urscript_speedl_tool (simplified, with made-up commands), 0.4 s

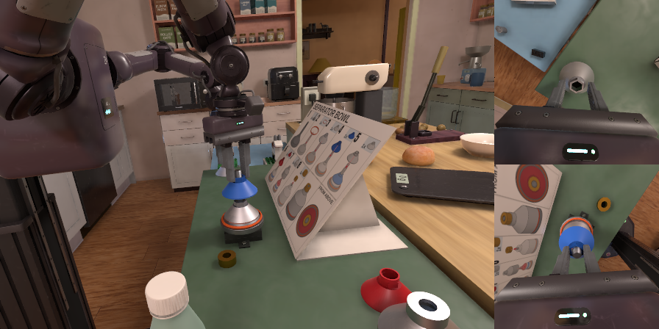R -34 201 543, 0 100 0, -83 0 -55, 24. L -98 296 927, 0 100 0, 63 0 -78, 40. Base. Camera 1179, -2 32 95, 100 7 0

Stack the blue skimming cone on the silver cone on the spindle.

right: speedl(in_tool([-0.002, 0.002, 0.091, 0.00, 0.00, 0.00]), a=5)
right: rq_move(213)
left: speedl(in_tool([0.000, 0.000, 0.005, 0.00, 0.00, 0.00]), a=5)
left: rq_move(162)
set_base([0.000, 0.000, 0.000])
